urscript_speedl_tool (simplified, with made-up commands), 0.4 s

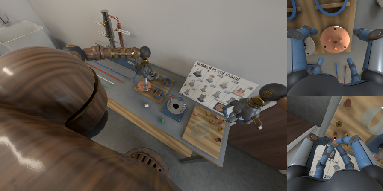R 568 654 274, 0 100 0, -65 0 76, 24, tips 0 -24 177, 20 0 176, 0 20 175, -20 0 176. L 7 699 640, 0 100 0, 13 0 -99, 149, tips 0 84 179, 84 0 179, 0 -84 179, -84 0 179. Camera 1609, 0 82 57, 100 0 0

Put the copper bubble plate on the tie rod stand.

right: speedl(in_tool([0.000, 0.000, 0.000, 0.00, 0.00, 0.00]), a=5)
right: rq_move(209)
right: set_thumb([0.000, -0.005, 0.005])
right: set_index([0.015, 0.000, 0.006])
right: set_middle([0.000, 0.013, 0.006])
right: set_ring([-0.012, 0.000, 0.006])
left: speedl(in_tool([-0.002, 0.000, 0.027, 0.00, 0.00, 0.01]), a=5)
left: rq_move(60)
left: set_thumb([0.000, 0.000, 0.000])
left: set_index([0.000, 0.000, 0.000])
left: set_middle([0.000, 0.000, 0.000])
left: set_ring([0.000, 0.000, 0.000])
